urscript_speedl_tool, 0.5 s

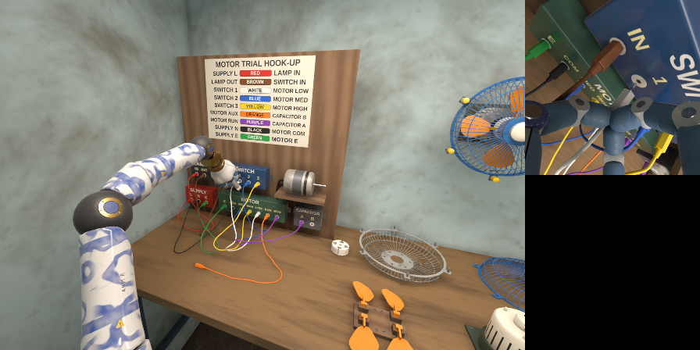R -102 339 854, 32 71 62, 93 -37 -5, 1, tips 0 -10 133, 5 3 130, -8 6 133. Base. Camera 547, 1 33 94, 100 -2 0

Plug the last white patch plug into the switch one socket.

speedl(in_tool([0.013, 0.005, 0.012, 0.00, 0.00, 0.00]), a=5)
rq_move(255)
set_thumb([0.000, 0.000, 0.000])
set_index([0.000, 0.000, 0.000])
set_middle([0.000, 0.000, 0.000])
set_base([0.000, 0.000, 0.000])
